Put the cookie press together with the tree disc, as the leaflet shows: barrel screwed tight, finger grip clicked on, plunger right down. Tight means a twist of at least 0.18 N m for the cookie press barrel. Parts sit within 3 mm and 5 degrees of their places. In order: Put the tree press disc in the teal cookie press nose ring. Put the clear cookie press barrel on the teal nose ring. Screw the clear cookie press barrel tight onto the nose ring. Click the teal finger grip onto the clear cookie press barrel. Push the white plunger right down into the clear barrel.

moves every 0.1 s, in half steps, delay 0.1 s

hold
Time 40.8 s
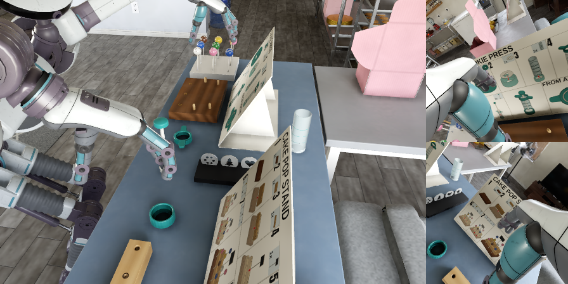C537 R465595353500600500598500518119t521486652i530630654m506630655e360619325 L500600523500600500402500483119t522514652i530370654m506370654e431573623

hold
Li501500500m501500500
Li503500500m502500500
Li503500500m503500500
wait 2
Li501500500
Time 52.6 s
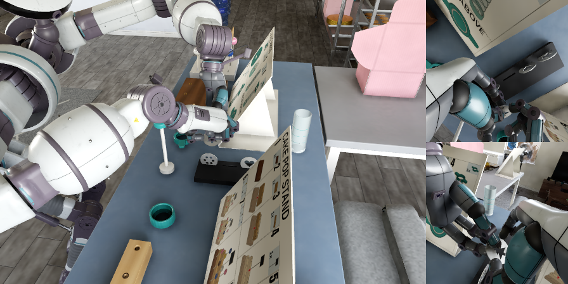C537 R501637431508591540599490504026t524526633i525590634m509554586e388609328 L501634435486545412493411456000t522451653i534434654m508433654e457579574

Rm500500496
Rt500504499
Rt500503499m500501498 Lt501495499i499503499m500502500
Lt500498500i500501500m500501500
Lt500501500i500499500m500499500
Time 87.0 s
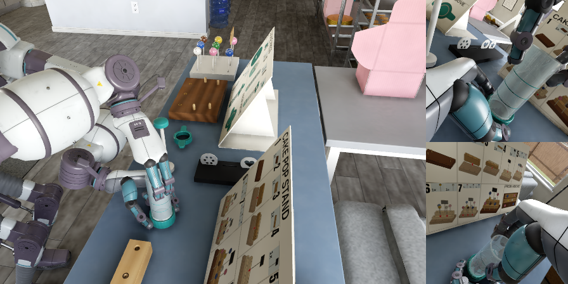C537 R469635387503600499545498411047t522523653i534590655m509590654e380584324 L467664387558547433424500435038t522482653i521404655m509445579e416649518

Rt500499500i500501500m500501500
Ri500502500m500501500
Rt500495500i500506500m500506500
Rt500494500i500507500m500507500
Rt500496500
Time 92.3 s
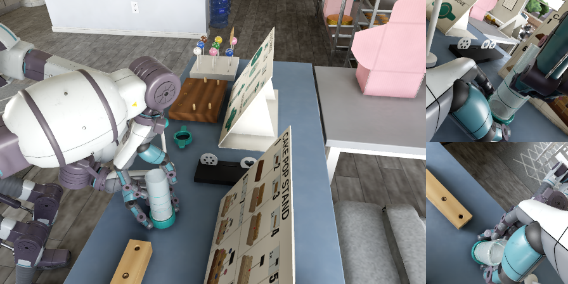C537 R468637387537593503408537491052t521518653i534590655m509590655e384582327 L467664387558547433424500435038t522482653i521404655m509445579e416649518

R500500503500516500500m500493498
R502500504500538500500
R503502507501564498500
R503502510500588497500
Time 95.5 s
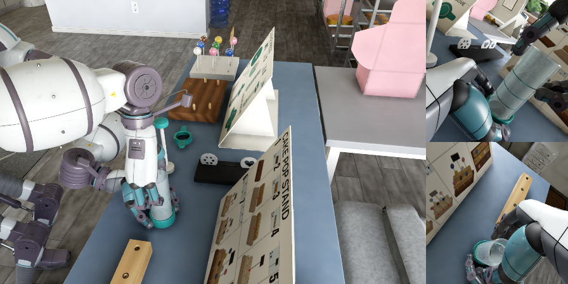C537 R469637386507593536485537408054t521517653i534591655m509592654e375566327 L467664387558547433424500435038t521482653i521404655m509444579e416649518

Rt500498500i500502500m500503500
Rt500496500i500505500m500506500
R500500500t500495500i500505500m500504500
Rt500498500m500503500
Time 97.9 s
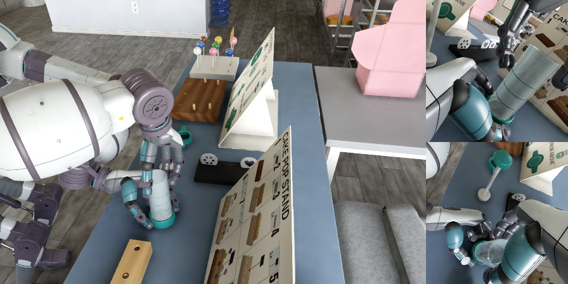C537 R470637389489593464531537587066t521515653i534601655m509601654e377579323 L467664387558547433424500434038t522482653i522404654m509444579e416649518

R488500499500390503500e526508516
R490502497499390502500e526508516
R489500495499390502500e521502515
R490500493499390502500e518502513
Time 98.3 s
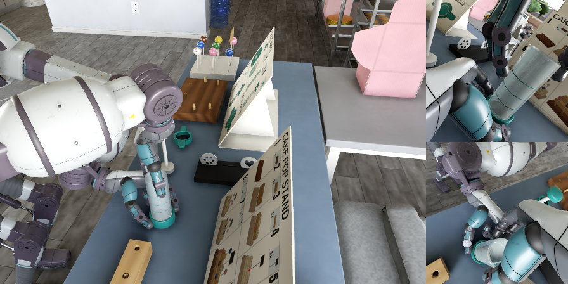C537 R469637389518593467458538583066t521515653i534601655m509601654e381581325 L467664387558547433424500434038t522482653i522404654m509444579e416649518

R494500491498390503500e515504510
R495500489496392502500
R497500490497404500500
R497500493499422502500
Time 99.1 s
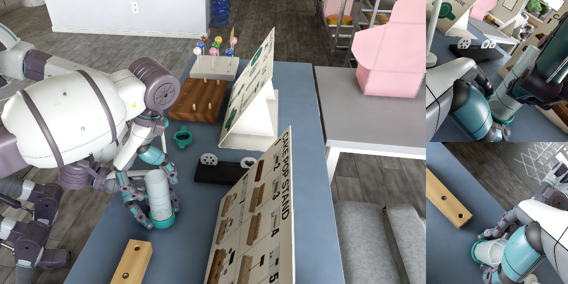C537 R468637387538593504408538491066t521515653i534601655m509601654e383582327 L467664387558547433424500435038t522483653i522404654m509444579e416649518

Rt500501500i500499500m500499500
Rt500505500i500495500m500495500
hold
Rt500505500i500495500m500495500
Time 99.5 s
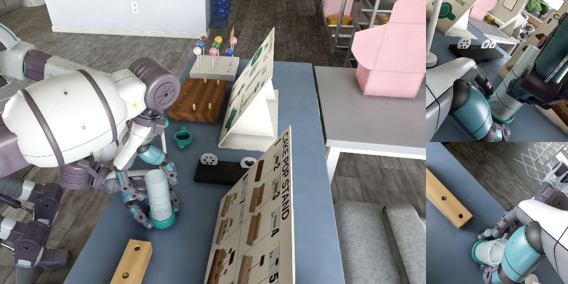C537 R468637387538593504408538491061t521517653i534598655m509598654e384581327 L467664387558547433424500435038t522483653i522404654m509444579e416649518

Rt500504500i500494500m500495500
Rt500499500i500494500m500495500
Ri500494500m500495500
Rt500502500i500498500m500499500
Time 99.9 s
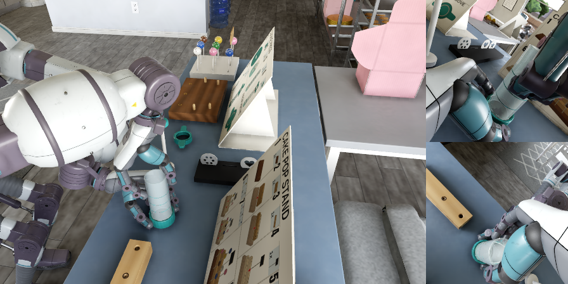C537 R468637387538593503408538491054t521518653i534592655m509593655e384581327 L467664387558547433424500434038t522483653i522404654m509444579e416649518

Rt500509499i500498499m500499499
Rt501514499i499496499m500498499
R500500500500502500500t501513499i499494499m500496499
R500500503500520500500t501512499i499492499m499494499
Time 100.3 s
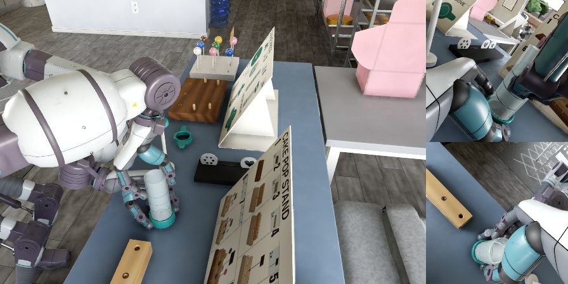C537 R468637387537593503408538491051t522522653i534592655m509593654e384581327 L467664387558547433424500434038t522483653i522404654m509444579e416649518

R501502506500542500500m499493499e502502501
R501502508500570500500
R503502510500592500500e500506497 Lt502488500
R506502509501604498500
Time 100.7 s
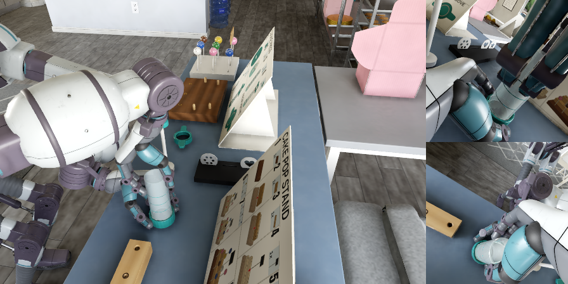C537 R468637388536593489411537527050t521522653i534592655m509593655e384581328 L467664387558547433424500435038t522483653i522404654m509444579e416649518

R507502507501610498500
R508502506501612498500
R511502505501612498500e484498488
R512502504501610498500e479500485
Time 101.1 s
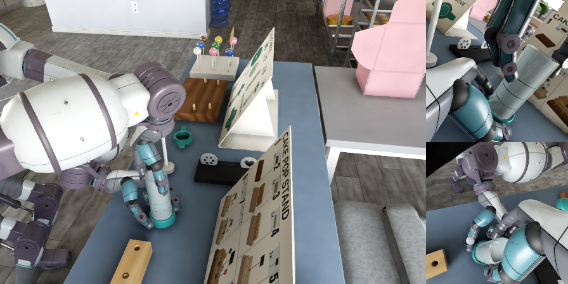C537 R469637389516593466458538583050t521522653i534592655m509592655e383580327 L467664387558547433424500435038t523482654i522404654m509444579e416649518

R510502500501610498500e476500483 Lt499488499
R510502497501610498500e471494482
R511504495500608497500e473494483
R509502494500604497500e474494484
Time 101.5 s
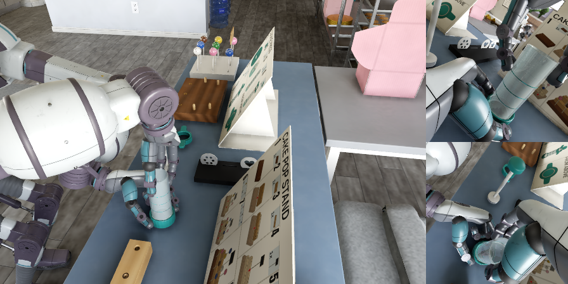C537 R470637389486593465532538587050t521522653i534591655m508592655e378580324 L467664387558547433424500435038t524482654i522404654m509444579e416649518

R507502493500602497500e478494487
R506504492498600499500
R504504491500600500500
R503504490498602499500
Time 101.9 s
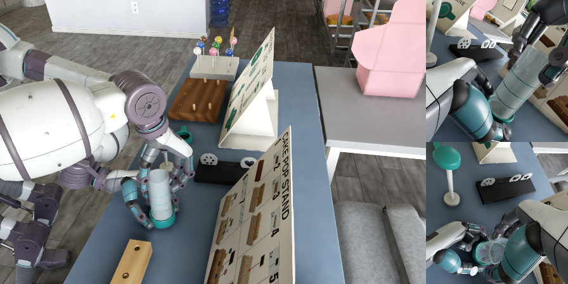C537 R470637388466593483583538541050t521521653i534591655m508592655e374578321 L467664387558547433424500435038t524482654i521404654m509444579e416649518

R501504488498602499500e487484498
R498504489497602500500e493488500 Lt498488499
R496504488499604502500e499486504
R495504489499604502500e503480510
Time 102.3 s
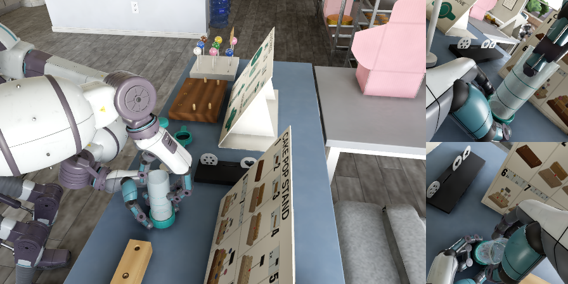C537 R471638387465593511589537473050t521521653i534591655m508592655e371575321 L467664387558547433424500435038t523482654i521404654m509444579e416649518

R493504493499604502500e508478513
R492504494498606503500e513478516
R489504495498608503500e518478520
R488504496498606503500
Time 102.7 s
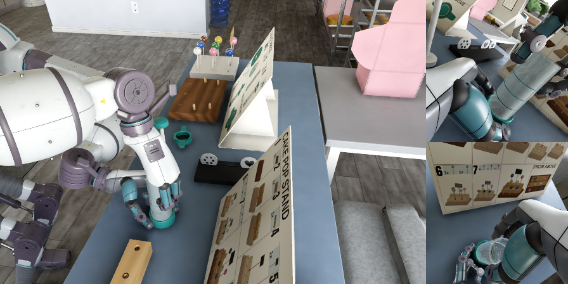C537 R470638386483593533544537418050t521521653i534591655m508592654e372571323 L467664387558547433424500435038t522482654i521404654m509444579e416649518

R490504500500594503500
R492502501500576503500t501509499i499495499m501495499
R494502501500544503500t500503500i500498500m500498500
R499502502500514503500t500499500i500501500m499500500
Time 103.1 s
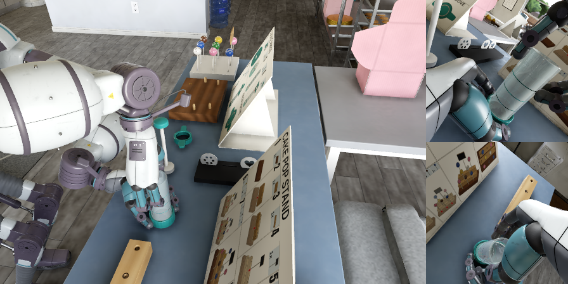C537 R469638386506593537487537408050t521521653i534591655m509593655e374566326 L467664387558547433424500435038t521482654i522404654m509444579e416649518

Rm499501500
Rt500499500i500501500m500501500
Ri500501500m500501500
Rt500497500i500503500m500503500
Rt500495500i500505500m500505500
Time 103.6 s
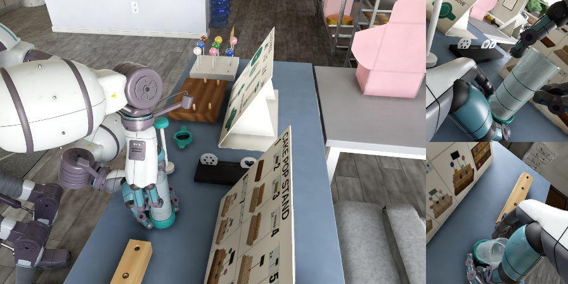C537 R469638386506593537485537408054t521519653i534593655m508594655e375565327 L467664387558547433424500435038t522482654i522404654m509444579e416649518

hold
Rt501499500i500504500
R501500498500496500500t501501500m501501500
R503500500500478500500t501499500i500503500m501503500
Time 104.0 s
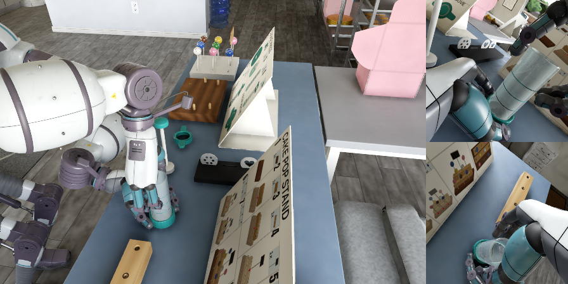C537 R469638386506593537485537408063t521515653i534599655m508599655e375566327 L467664387558547433424500435038t522482654i522404654m509444579e416649518

R506500499500456500500t500499500e494516488
R507500500500428500500t500499500m500502500
R509502501501406498500
R509502504501396498500
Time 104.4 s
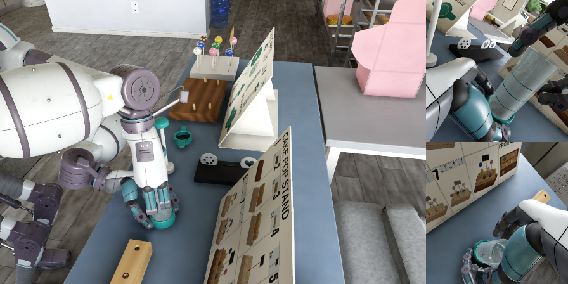C537 R470638386490593536522537410066t521515653i534601655m509601655e374568325 L467664387558547433424500435038t522482654i522404654m509444579e416649518

R508500506501396498500
R509500509503394500500e488528482
R506500509503394500500
R504502508501396498500
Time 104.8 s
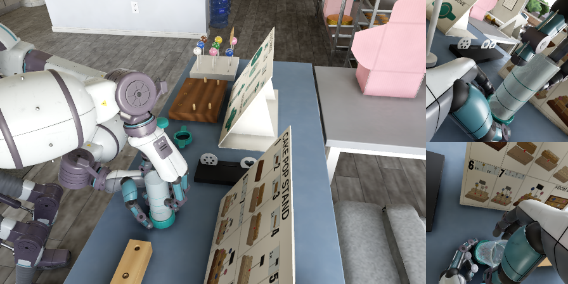C537 R470638387467593519579538452066t521515653i534601655m509601655e372572322 L467664387558547433424500434038t522483654i522404654m509444579e416649518

R503500510501398498500
R500500510503400500500e503520495
R497500510503400500500e508520499
R496502509503400500500e513518502
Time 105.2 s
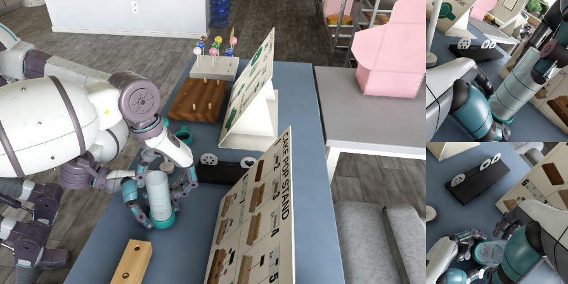C537 R470638388463593491590538520066t521515653i534601655m509601655e372575321 L467664387558547433424500435038t522483654i522404654m509444579e416649518

R496500509503400500500e515518503
R494500508502398501500e523516509
R493500507502396501500
R491500506502394501500
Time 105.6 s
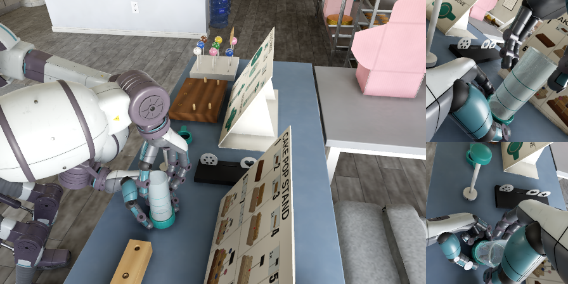C537 R470638388480593468552538576066t521515653i534601655m509601655e375579322 L467664387558547433424500434038t522483654i521404654m509444579e416649518

R490500503500392503500
R489500502500390503500e527508517
R488500499500390503500e526510516
R488502496500390503500e526508516
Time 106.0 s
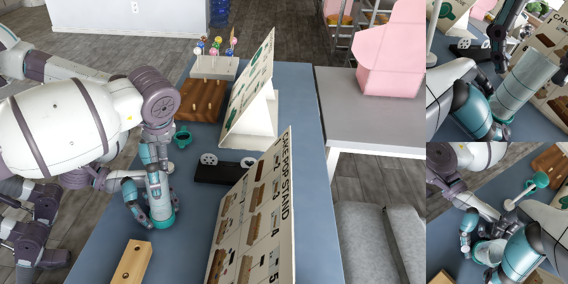C537 R469638389509593464481537591066t521515653i534601655m509601655e380580324 L467664387558547433424500434038t522483654i521404654m509444579e416649518

R491500496499388502500e521502515
R492500494499388502500e520502514
R493500493499390502500 Lt501488499i501512499
R495500489499396502500
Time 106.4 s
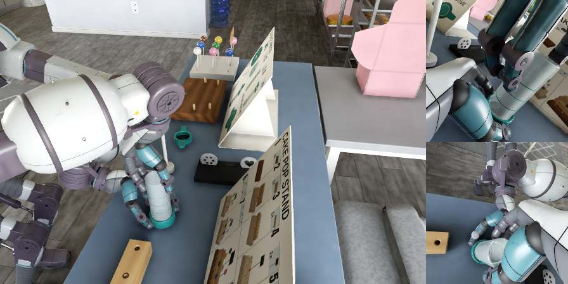C537 R468638388533593482421538548066t521515653i534601655m509601655e383582327 L467664387558547433424500434038t522483654i521404654m509444579e416649518

R497500490497408500500
R497500493497428500500
R498500499497460500500
hold
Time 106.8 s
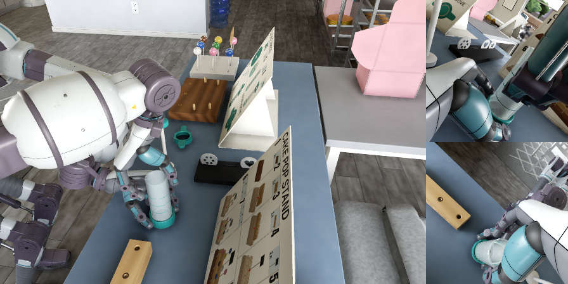C537 R468638387538592504408538493066t521515653i534601655m509601655e383582327 L467664387558547433424500435038t522483654i521404655m509444579e416649518

R500500500
R500500500499500502500e504508501
Re504510501
hold
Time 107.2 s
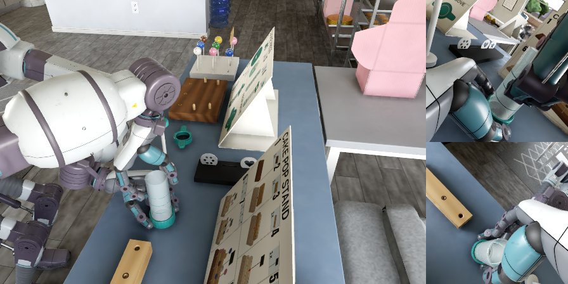C537 R468638388537593504408537491066t521515653i534601655m509601655e384582327 L467664387558547433424500434038t522483654i521404655m509444579e416649518

Rt500502500i500498500m500498500
Rt500505500i500495500m500495500
Rt500505500m500495500
Rt500505500i500495500m500495500
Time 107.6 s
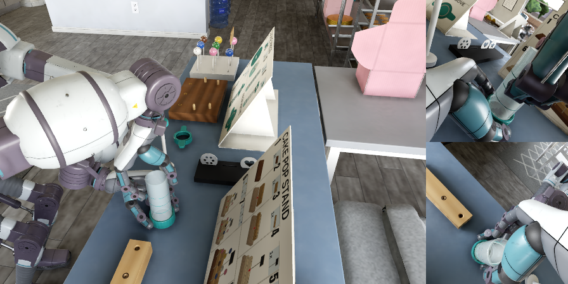C537 R468638388537593504408537491060t521517653i534598655m509598655e384583327 L467664387558547433424500434038t522483654i521404655m509444579e416649518

Rt500499500i500494500m500495500
Ri500494500m500495500
Ri500494500m500495500
Ri500499500m500495500
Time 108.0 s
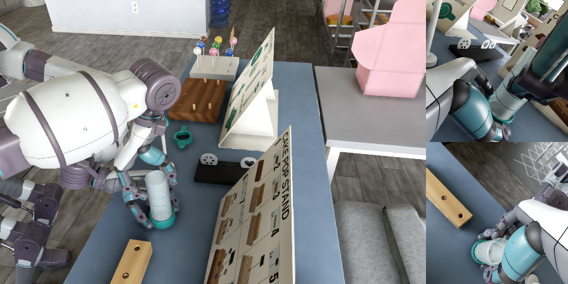C537 R468638388537593504408537491055t521517654i534592655m509592655e384583327 L467664387558547433424500435038t522483654i521404655m509444579e416649518

Rm500495500
Rt500502499i500497499m500499499
Rt500507499i499494499m500498499
Rt501512499i499493499m500496498
R500500500500506500500t501513499i499492499m500494499
R500500503500524500500m500494498
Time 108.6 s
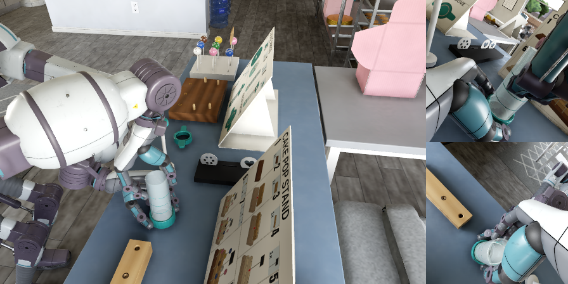C537 R468638387537593503408537491051t521519653i534590655m509590654e384583327 L467664387558547433424500434038t522483654i521404655m509444579e416649518

R501500506500548497500t501512499i499491498m500493498
R503500507500574497500
R504500508500594500500
R506500509500606500500e493500495
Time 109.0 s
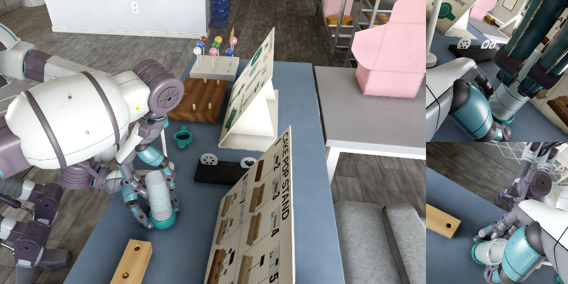C537 R468638388535593487412537529050t521519653i534590655m509590655e384582328 L467664387558547433424500435038t522483654i521404655m509444579e416649518

R507500510501610498500e490504490
R508500506501612498500e482498487 Lt500488498
R509500504500612497500e479498485
R510502503500612497500
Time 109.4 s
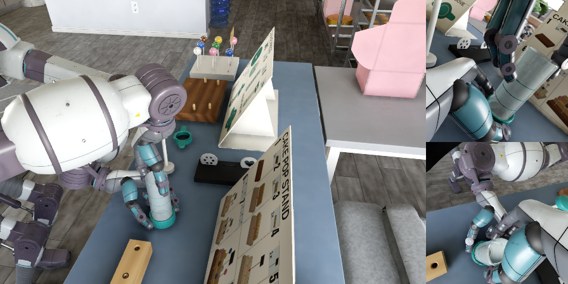C537 R469638389515593465461538584050t521519653i534589655m509590654e383581327 L467664387558547433424500435038t522482653i521404655m509444579e416649518

R510502500501610498500
R510502497501608498500
R511502495500606497500
R509502494498606499500e474496484
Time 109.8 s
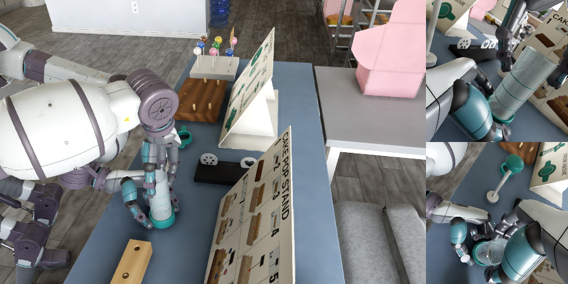C537 R470638389485593465534538586050t521519653i534589655m509589654e378579324 L467664387558547433424500435038t522482653i521404655m509444579e416649518

R507502493498606499500
R505502489498604499500
R503502490498602499500
R501502491498602499500e485490494 Lt498488499
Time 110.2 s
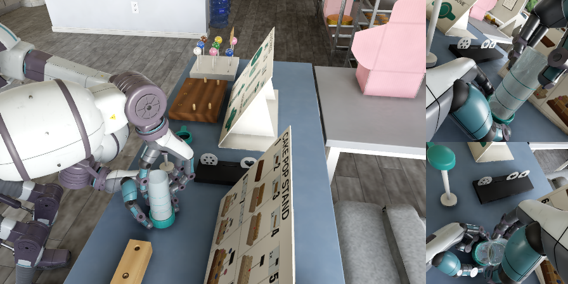C537 R471638388465593485585538538050t521519653i534589655m509590654e374577322 L467664387558547433424500435038t523482653i521404655m509444579e416649518

R500502490498600499500
R498504489499602502500
R495504489499604502500
R494504491499606502500e506484509
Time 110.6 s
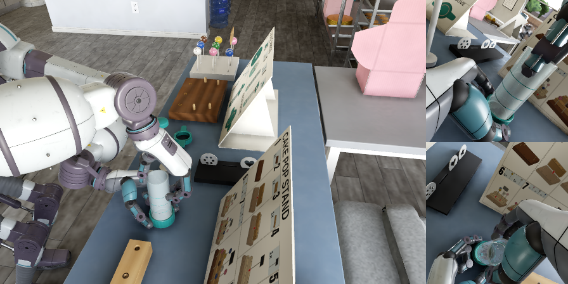C537 R471638387465593513588537470050t521519653i534589655m509590654e371574321 L467664387558547433424500435038t522482653i521404655m509444579e416649518

R492502494499606502500
R491504496498606503500
R490504497498606503500
R490502497499602504500e519480521
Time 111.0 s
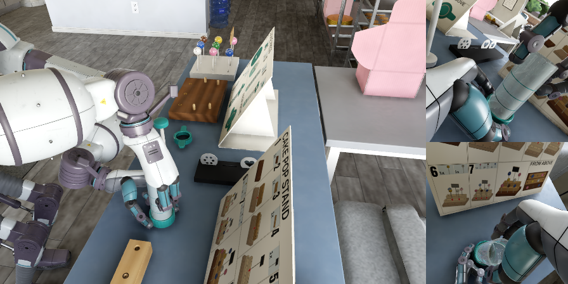C537 R470638386485593534540537416050t520519653i534589655m509590654e372570323 L467664387558547433424500435038t521482653i521403655m509444579e416649518

R491502499500590503500e519488518
R493504500500568503500e516488516
R494504501500534503500t505512499i499493499
R499504502500510503500
